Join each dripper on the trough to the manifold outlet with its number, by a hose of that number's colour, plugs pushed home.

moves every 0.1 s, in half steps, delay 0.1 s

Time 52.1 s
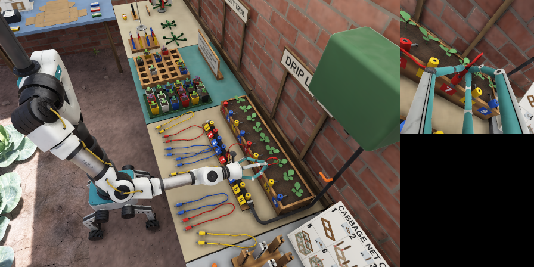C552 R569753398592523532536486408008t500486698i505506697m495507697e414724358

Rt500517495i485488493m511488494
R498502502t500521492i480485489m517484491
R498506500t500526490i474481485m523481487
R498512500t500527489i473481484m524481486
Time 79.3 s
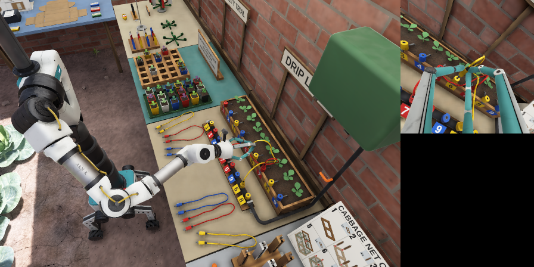C552 R557737415585533542546494411007t500486698i504506697m495507697e416714343

R529562513502494482500
R515548509t500514496i489490495m509491496
R507532505501500494500
R502518502
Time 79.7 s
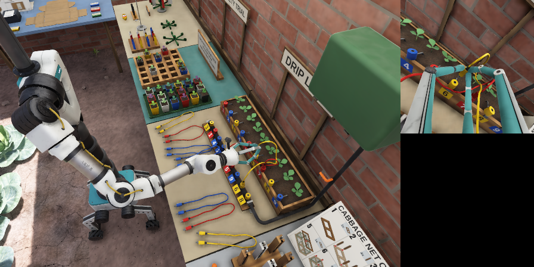C552 R563746417586524545548491413008t500486699i505506697m494507697e415720353

hold
hold
hold
hold
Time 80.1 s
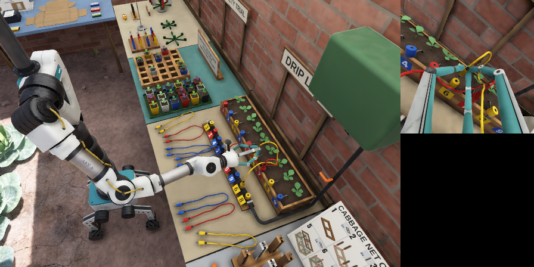C552 R563748417586523545548491413008t500486699i505506698m494507697e415722355

R496502502496498500500t500517494i486488493m512489494
R496508500492498499500t500519493i484486491m514488493
R496514500488496499500i483486491m515487493
R496522500488496499500
R496524500
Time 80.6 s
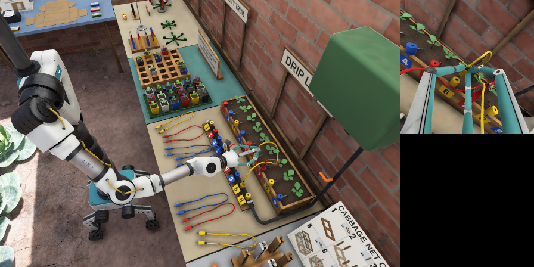C552 R563750417586524545549487414007t500486699i504506697m495507697e415721354

R496526500
R496528500
R496532496t500520493i482486491m515487492
R495538494t500523491i478485488m518486490
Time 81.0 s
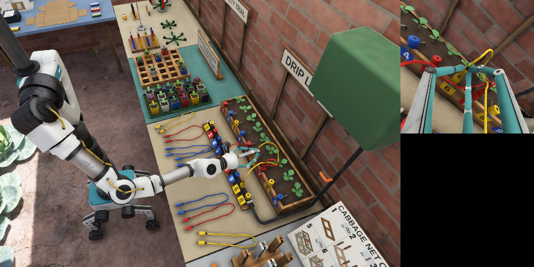C552 R563753417586525545550485415007t500486699i505506698m496507697e415722356

R497540492t500525490i475483486m521484488
R497542490t500528489i471481484m523482487
R497542488i470480483
R499536486i471481484
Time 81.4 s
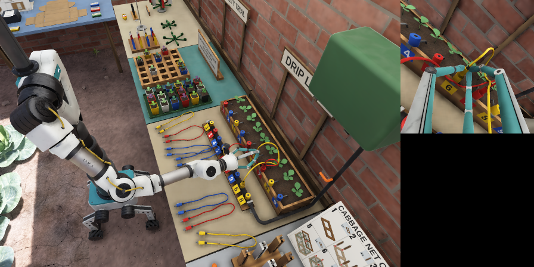C552 R563756416586523546550485415007t500487699i507506698m498507696e415723358

R496536484
hold
hold
hold
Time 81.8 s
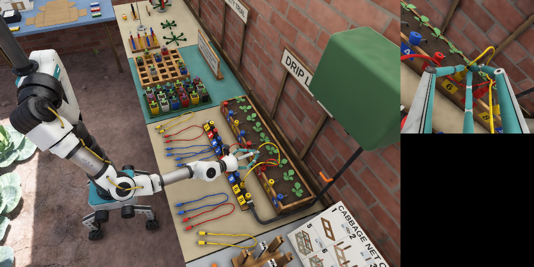C552 R563756416586523547550485415007t500486699i508506698m499507696e415723358

R497524490
R497514494t500521492i476485488m515486491
R498504498t500507498i491495497m505495498
R498498502t500499500i501500500m499500500
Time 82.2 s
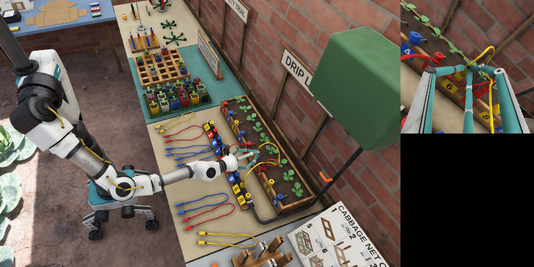C552 R563756416586524546550485415008t500485699i509506698m500507696e415722358

R496496502t500499500i501501500m499501500
Rt500499500i500501500m498501500
Rt500499500i501501500m497501500
Rt500496500i506503500m492503501
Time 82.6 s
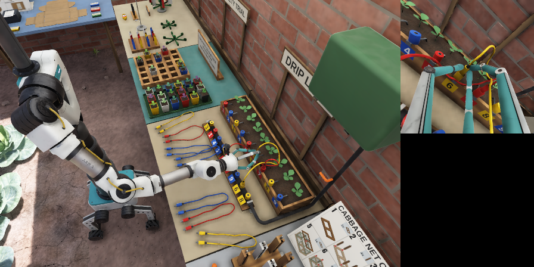C552 R563756416586525545550485414013t500482699i511507699m497508696e415722356

Rt500492500i510505500m487504502
R498494504500500498500t500494500i507504500m487503502
Rt500499500m491502502
Rm495501501
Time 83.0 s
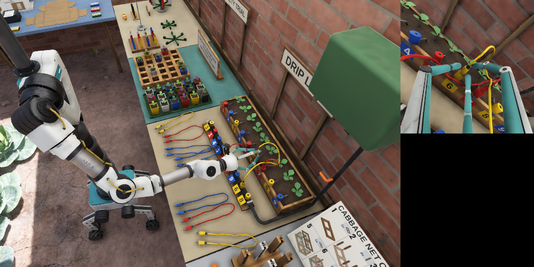C552 R563756416586525545550485414033t500476699i520512699m483512698e415722357

Rm497500501
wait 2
R488494497
R477490490
R456482478498500504500
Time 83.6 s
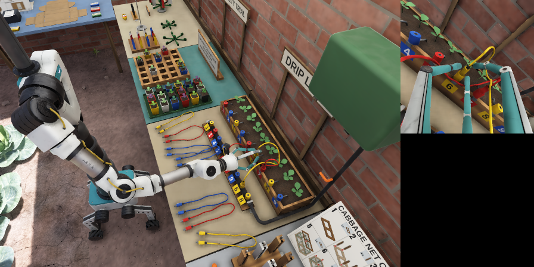C552 R562756416586525545550485414033t500477699i520512699m480512699e414723356

R436474468497502510500
R419462460494504521500e469450377
R409452457489506531500e483414357
R403448456486508540500e499380349
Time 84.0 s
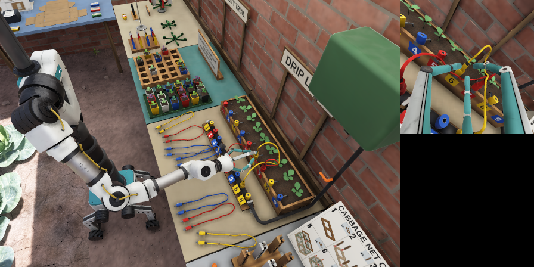C552 R553752411585531543549486414033t500477699i520512699m480512699e409718340

R399446454485510546500e510362362
R397450452485510550500
R397450452483512552500
R397454452483510554500
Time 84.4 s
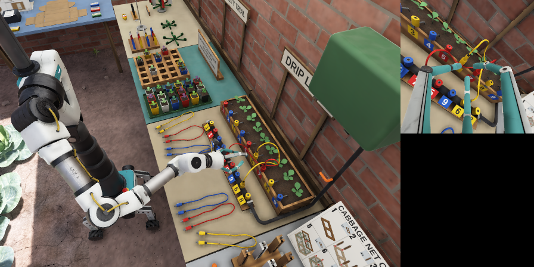C552 R539745403577552536547490412033t500477699i520512699m480512699e410698321

R399462452481510554500
R401478452483510554500
R403498452483510554500
R404516450483510554500
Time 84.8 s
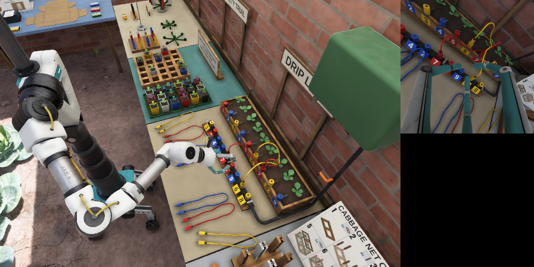C552 R523742395562574526544495410033t500477699i520512699m480512699e410685314

R406528449483510554500e505460485
R408536447483510552500e507466491
R408540449483510552500
R410542449483510552500
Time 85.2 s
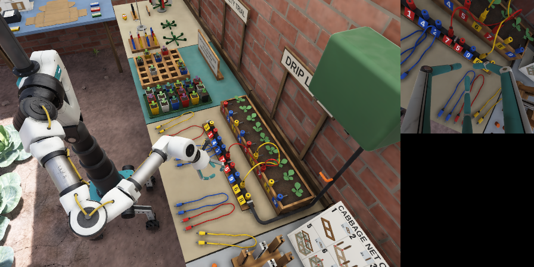C552 R507748386540590516539499408033t500477699i520512699m480512699e411680312

R412544449483510552500
R414548449483512552500
R414552451483512552500
R416556450483512552500
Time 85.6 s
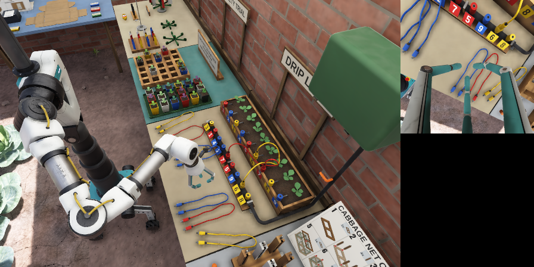C552 R492756377515599506534501406033t500477699i520512699m480512699e412679312

R419560452483510552500
R423564456483510548500
R431566459484508542500
R447568469489506531500
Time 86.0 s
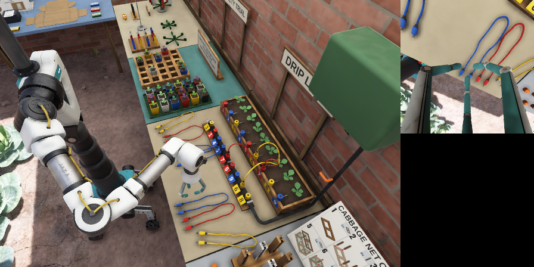C552 R479765368489599497528501404033t500477699i520512699m480512699e415682315

R462566480492504521500
R477556488
R485542495
R492524499
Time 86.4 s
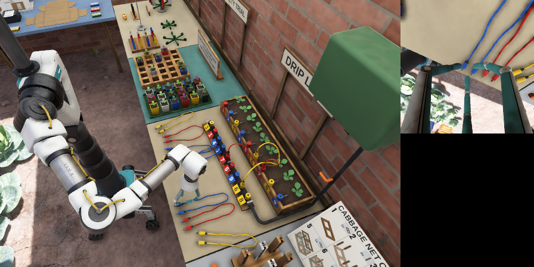C552 R472775364477597494526500404033t500477699i520512699m480512699e415685317

hold
hold
R498500502
hold
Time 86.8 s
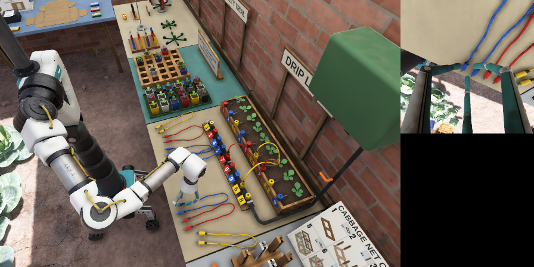C552 R472778364477597493526500404033t500477699i520512699m480512699e415686318

hold
R496504500
R494512501
R492524499e498502500
R490534499
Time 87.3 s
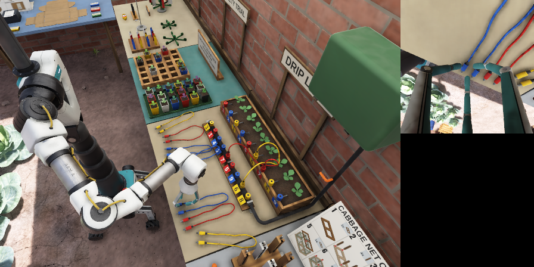C552 R471780364477597493526500404033t500477699i520512699m480512699e415686318

R490538499
R490536499
R490528499
R492520499
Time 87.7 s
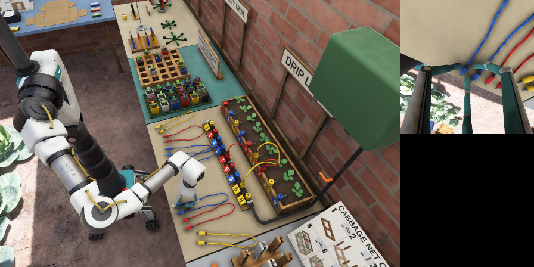C552 R470786364477597493526500404033t500477699i519512699m480512699e414688318

Ri501500501
hold
Rt500502500i502500502m502499500
Rt500504500i500499502m504498500
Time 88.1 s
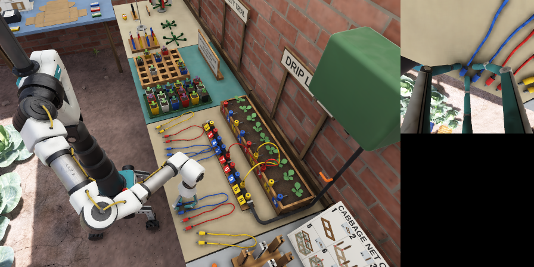C552 R470786364478597493526499404031t500477699i518511697m480512699e414688318

Rt500504500m504498500
Rt500504500i500499502m504498500
Rt500504500i500499502m504498500
Rt500504500i500499502m504498500
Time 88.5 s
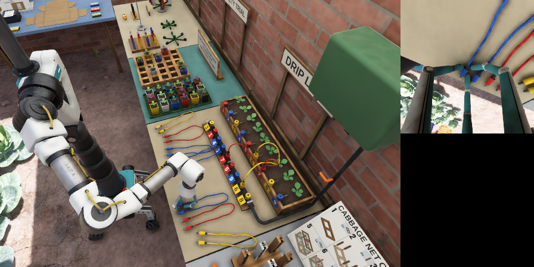C552 R470786363478597493526499404020t500483699i513508697m486509699e414688318

Rt500500501i500499502m504497500
Rt500499500i500499502m499499500
Ri500499502
Ri500499502
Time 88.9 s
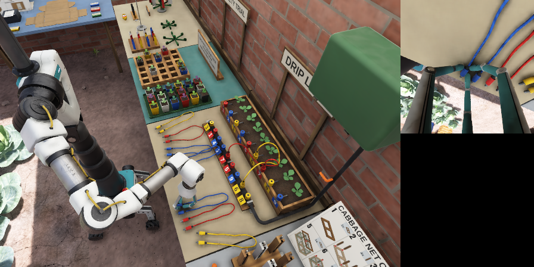C552 R470786363478597493526499403017t500483699i510507698m486508700e414688318

R494504503i500499502
Ri503501502m501499500
Rt500508497i495496498m510494496
Rt500516495i486491494m520489492
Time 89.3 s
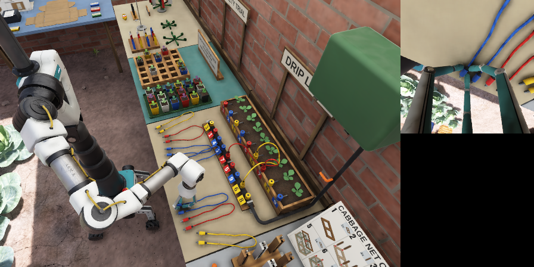C552 R470787363477597493526499403014t500484699i508506698m488507699e414688318

Rt500521492i479486490m523486489
Rm516487492
R496502500500500500500t500518494i483485491m512486494
Rt500518494i484485491
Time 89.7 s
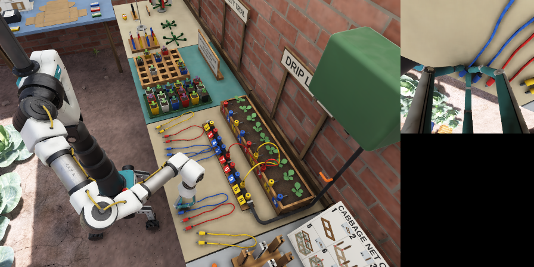C552 R470787364477597494526500404007t500486698i504505697m494507697e414688318

Ri484484491
Rt500519494i482487491m519486491
hold
R496500500
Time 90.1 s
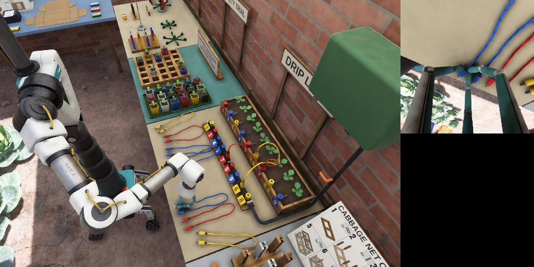C552 R470787364477597494526500403007t500486698i504506697m495507697e414688318

R496492500
R498482500
R502464504502498496500
R511448509503498492500t500513496i489491495m510491495
